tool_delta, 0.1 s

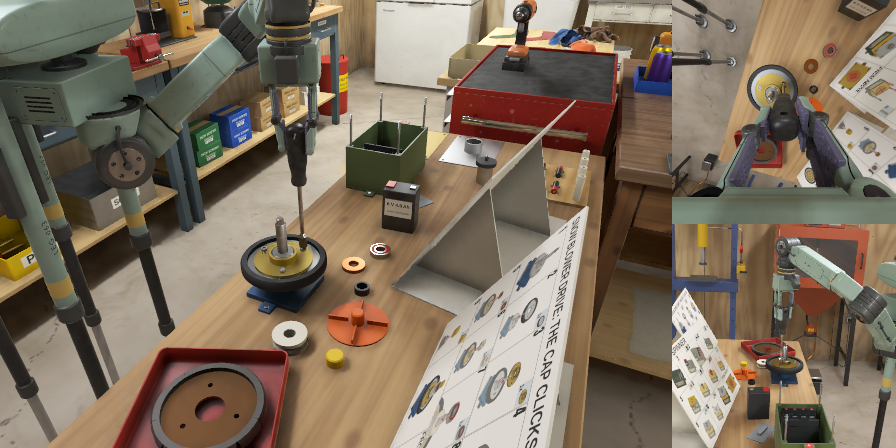R -68 288 723, 1 100 1, 100 -1 -5, 31. Base. Camera 570, -1 53 85, 100 2 0

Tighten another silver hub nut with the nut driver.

R500500505500500497491 B500500500
